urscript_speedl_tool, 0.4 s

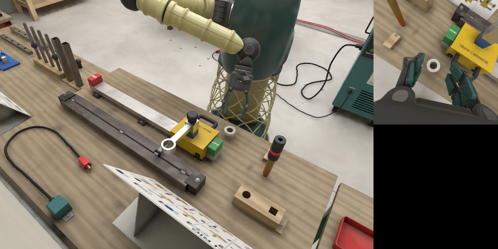R 189 641 707, -17 84 -51, -94 1 33, 61. Base. Camera 1611, 1 71 70, 100 -1 0

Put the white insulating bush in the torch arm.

speedl(in_tool([-0.009, -0.006, 0.024, 0.01, 0.02, -0.06]), a=5)
rq_move(117)
set_base([0.000, 0.000, 0.000])
